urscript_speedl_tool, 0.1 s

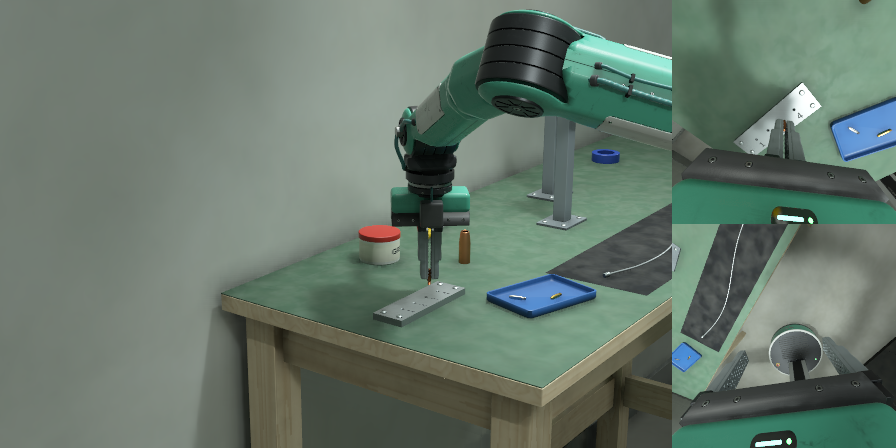R 763 288 1723, 0 100 0, 99 0 11, 110. L 129 549 1550, 0 100 -1, 100 0 -1, 4. Camera 599, 0 29 96, 100 1 0

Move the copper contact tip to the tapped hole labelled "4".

speedl(in_tool([0.000, 0.000, 0.000, 0.00, 0.00, 0.00]), a=5) # right
rq_move(0) # right
speedl(in_tool([0.044, 0.034, 0.023, 0.00, 0.00, 0.06]), a=5) # left
rq_move(247) # left
